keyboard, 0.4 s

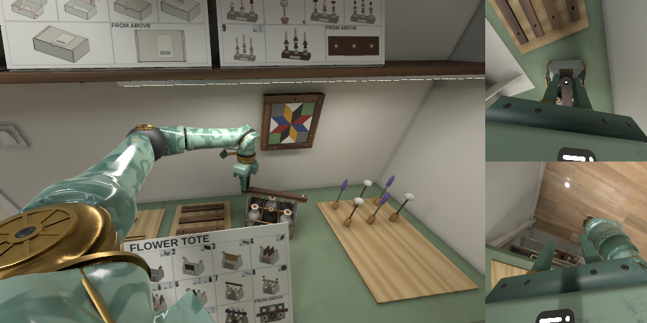R 517 424 -193, 2 100 -1, -73 1 -69, 48. L 12 461 514, 0 100 0, 45 0 89, 26. Base. Head 42 34. Camera 1465, 0 56 83, 100 0 0

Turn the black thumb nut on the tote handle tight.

L> e47 x26
